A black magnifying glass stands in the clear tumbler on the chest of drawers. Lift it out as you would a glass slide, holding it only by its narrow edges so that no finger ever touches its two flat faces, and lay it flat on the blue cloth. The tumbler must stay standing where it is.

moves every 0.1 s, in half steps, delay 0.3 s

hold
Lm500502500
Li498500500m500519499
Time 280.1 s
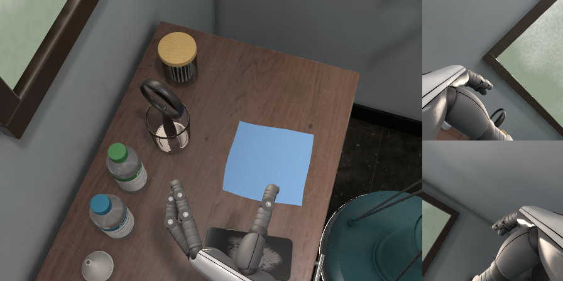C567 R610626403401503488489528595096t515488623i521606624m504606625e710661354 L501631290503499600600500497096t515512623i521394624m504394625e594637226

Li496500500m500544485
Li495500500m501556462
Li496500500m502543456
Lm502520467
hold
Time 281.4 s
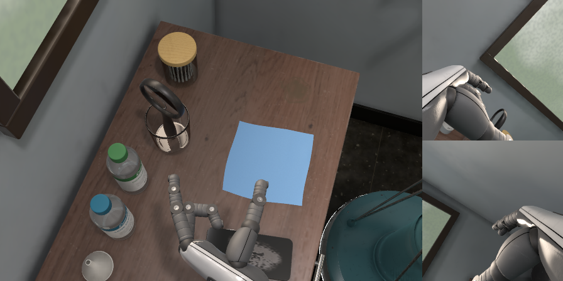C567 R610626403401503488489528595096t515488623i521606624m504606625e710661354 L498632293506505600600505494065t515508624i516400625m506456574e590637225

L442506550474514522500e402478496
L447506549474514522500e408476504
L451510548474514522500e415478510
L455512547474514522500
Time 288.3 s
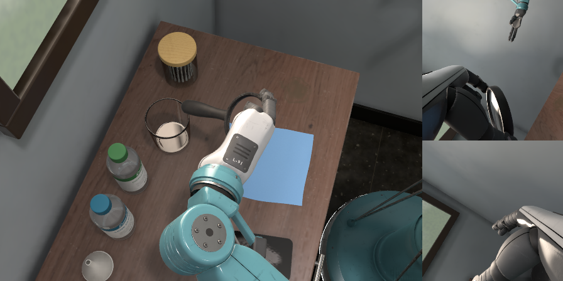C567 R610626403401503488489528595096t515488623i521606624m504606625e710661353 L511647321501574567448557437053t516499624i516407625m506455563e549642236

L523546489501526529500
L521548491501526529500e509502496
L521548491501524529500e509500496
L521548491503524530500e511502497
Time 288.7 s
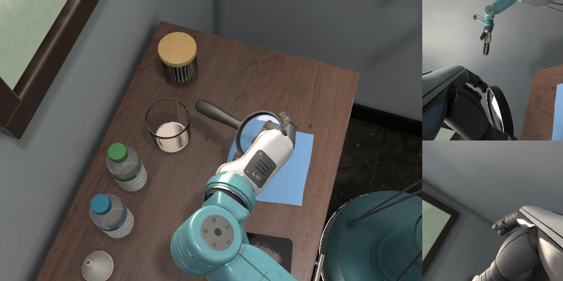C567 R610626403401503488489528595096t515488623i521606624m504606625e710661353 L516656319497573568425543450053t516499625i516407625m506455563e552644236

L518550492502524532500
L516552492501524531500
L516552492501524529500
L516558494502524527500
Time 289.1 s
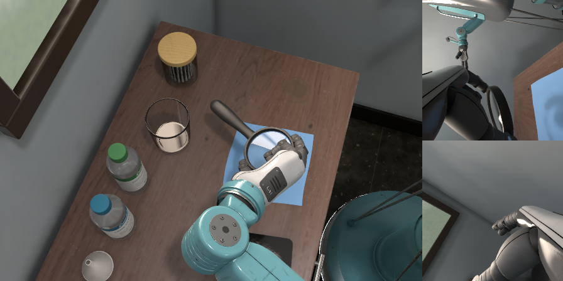C567 R610626403401503488489528595096t515488623i521606624m504606625e710661354 L521667317493570571410526466053t516499625i516407625m506455563e555645236

L514566493500520525500
L512564495500514518500
L510554494500508510500
L507536498500504506500
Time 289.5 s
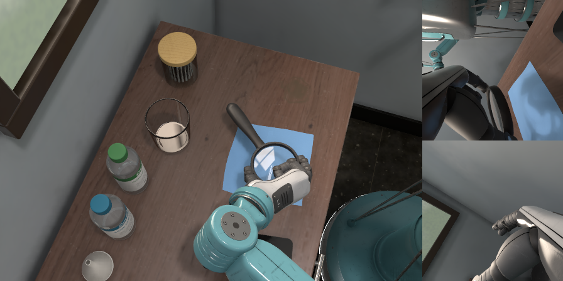C567 R610626403401503488489528595096t515488623i521606624m504606625e710661354 L524679316491568573402506483053t516499625i516407625m506455563e557646236

L502516499
hold
hold
L500498500
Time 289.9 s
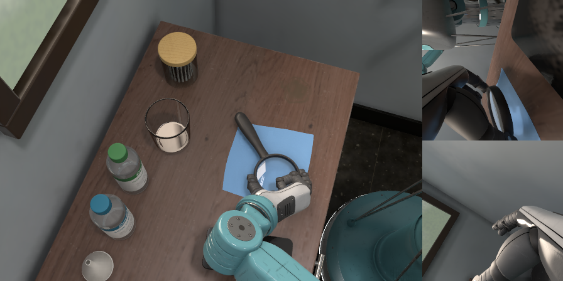C567 R610626403401503488489528595096t515488623i521606624m504606625e710661354 L526689315490567574401498489053t516499625i516407625m506455563e560648237

L500500500
L500506500
L500510500
L500512500
L500510500
L500508500
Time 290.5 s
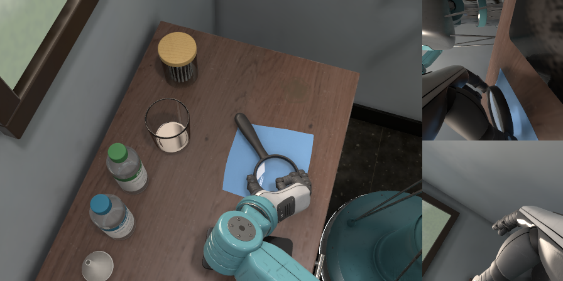C567 R610626403401503488489528595096t515488623i521606624m504606625e710661354 L526690315490567574401498488053t516499625i516407625m506455563e560648237

L500506500
L500500500
hold
hold
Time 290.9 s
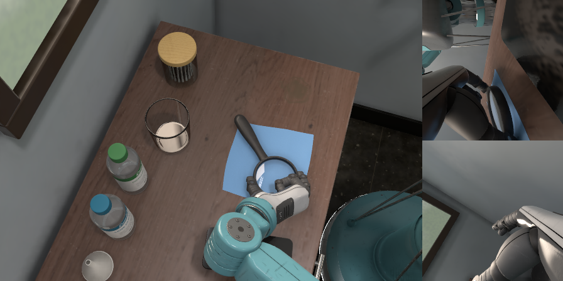C567 R610626403401503488489528595096t515488623i521606624m504606625e710661354 L526692315490567574401498488053t516499625i515407625m506455563e560648238

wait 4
Lt500475500i501525500m500500501
L500498500t499492502i500508502m500501505
Lt499508500i500492500m500500506
L500496500t499513498i500488498m500502508
L500496500t500514497i500487497m500501507
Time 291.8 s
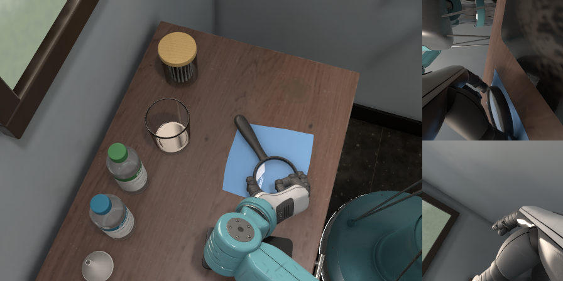C567 R610626403401503488489528595096t515488623i521606624m504606625e710661354 L526692315490567574401498488053t516499625i515407625m506455563e560648238

L500496500t500509498i500493498m500500505
L500494500t500503499i500497499
L500488500
L500476498m500500501
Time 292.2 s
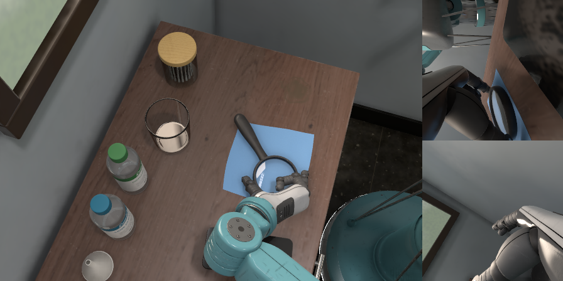C567 R610626403401503488489528595096t515488623i521606624m504606625e710661354 L526691315490567574401498488068t515510624i515397625m506457571e560648237

L501462494
L501444486
L503430478
L506418467t500499500
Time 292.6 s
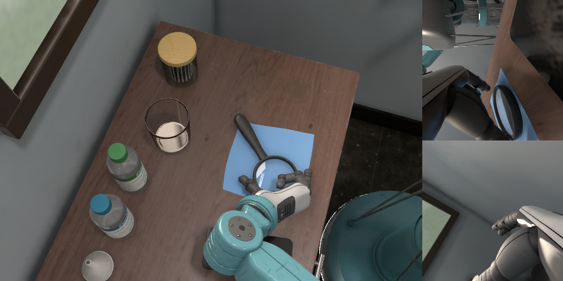C567 R610626403401503488489528595096t515488623i521606624m504606625e710661354 L526688315490567574401498488073t515513623i515394624m506456574e560647237

L506416460
L506426460
L504444466
L503470480
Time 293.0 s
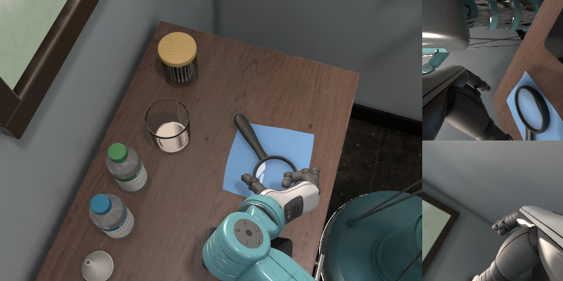C567 R610626403401503488489528595096t515488623i521606624m504606625e710661354 L526674310490567573401498488072t515513623i515394624m506456574e561643231

hold
hold
hold
hold
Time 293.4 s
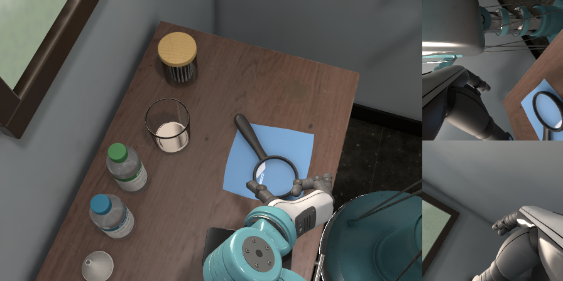C567 R610626403401503488489528595096t515488623i521606624m504606625e710661354 L527662303490567573401498488072t515512623i515394624m506456574e562638227

hold
hold
hold
hold
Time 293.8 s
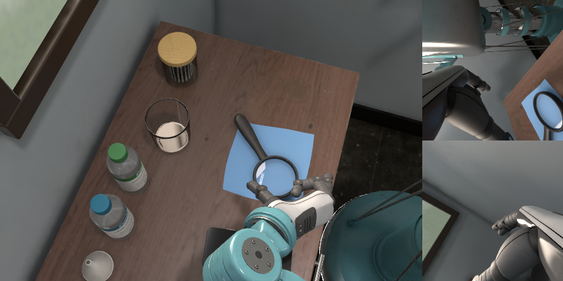C567 R610626403401503488489528595096t515488623i521606624m504606625e710661354 L527662303490567574401498488072t515512623i515394624m506456574e562638227

hold
hold
hold
hold
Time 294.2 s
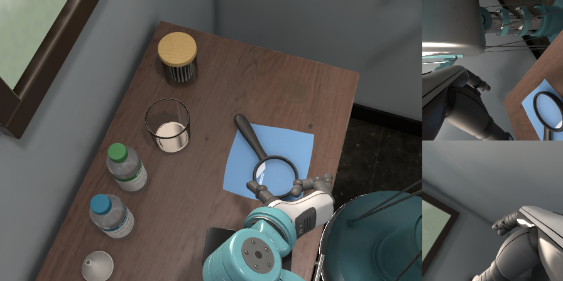C567 R610626403401503488489528595096t515488623i521606624m504606625e710661354 L527662303490567574401498488072t515512623i515394624m506456574e562638227

done
